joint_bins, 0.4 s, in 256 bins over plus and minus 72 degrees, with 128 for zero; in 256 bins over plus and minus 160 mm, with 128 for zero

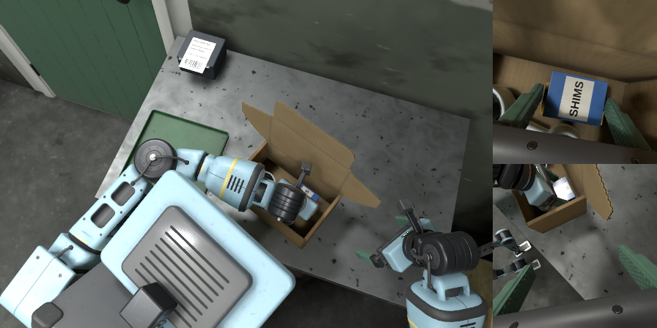R joints 135 50 -62 84 -71 104 -29, 552 -281 224, 13 42 -90, 95 -30 0, 110. L joints 135 1 -95 80 -105 81 76, 597 -74 36, 45 -3 -89, -8 -100 -1, 81. Torso joints 288. Base. Camera 209 -174 1161, 31 23 -92, 57 -82 -1

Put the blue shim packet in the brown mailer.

128 128 128 127 128 128 127 162 130 129 130 129 129 130 128 187 128 128 128 128
